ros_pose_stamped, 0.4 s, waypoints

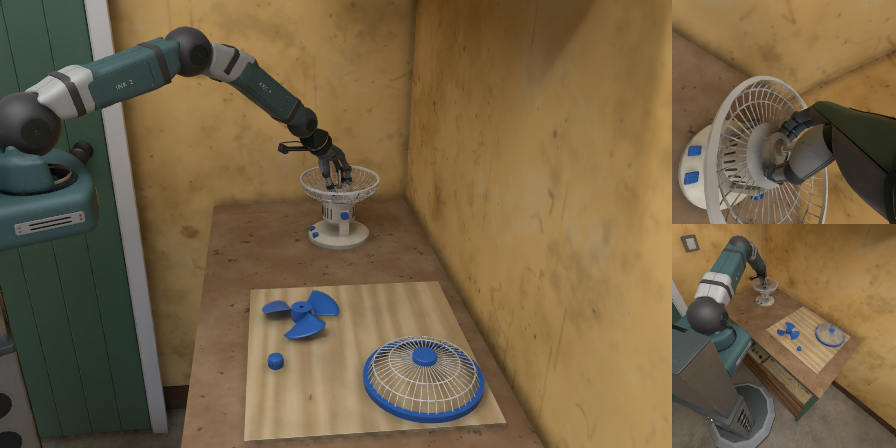R 794 136 146, 14 -22 -97, 87 49 1, 47, tips 15 17 124, 24 79 125, 6 78 125. Base. Camera -33 -1189 777, 47 77 -43, 85 -52 1
pose: {position: {x: 0.7935, y: 0.1358, z: 0.1465}, orientation: {x: 0.503, y: 0.854, z: -0.061, w: 0.115}}
gripper: {position: 0.0466}
thumb: {thumb_x: 0.0146, thumb_y: 0.0166, thumb_z: 0.1243}
index: {index_x: 0.0241, index_y: 0.0785, index_z: 0.1255}
middle: {middle_x: 0.0065, middle_y: 0.0778, middle_z: 0.1250}
base: {forward: 0.0000, left: 0.0000, turn_left: 0.000}

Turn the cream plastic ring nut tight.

pose: {position: {x: 0.7949, y: 0.1331, z: 0.1461}, orientation: {x: 0.778, y: 0.609, z: 0.125, w: -0.094}}
gripper: {position: 0.0310}
thumb: {thumb_x: 0.0158, thumb_y: 0.0217, thumb_z: 0.1239}
index: {index_x: 0.0238, index_y: 0.0753, index_z: 0.1252}
middle: {middle_x: 0.0064, middle_y: 0.0743, middle_z: 0.1242}
base: {forward: -0.0001, left: 0.0000, turn_left: 0.000}
